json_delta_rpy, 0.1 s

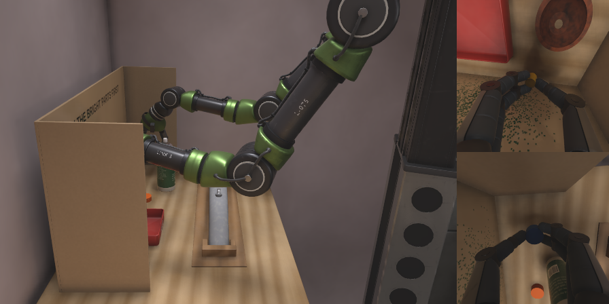R 758 -227 108, 16 -23 -96, -92 -39 -6, 18, tips 0 -18 144, 12 17 146, -12 19 146. L 628 299 77, 20 -1 -98, -33 94 -7, 4, tips 0 11 144, 12 -13 147, -12 -8 146. Base. Camera 94 988 609, 27 -90 -35, -95 -30 4

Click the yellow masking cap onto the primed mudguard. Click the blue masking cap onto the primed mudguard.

{"right": {"position": {"x": -0.1, "y": 7.2, "z": 26.2}, "rotation": {"roll": -0.5, "pitch": -1.9, "yaw": 2.6}, "grip": 0.03}, "left": {"position": {"x": -2.7, "y": -4.7, "z": 3.0}, "rotation": {"roll": -2.6, "pitch": -3.5, "yaw": 6.3}, "grip": 0.00}}
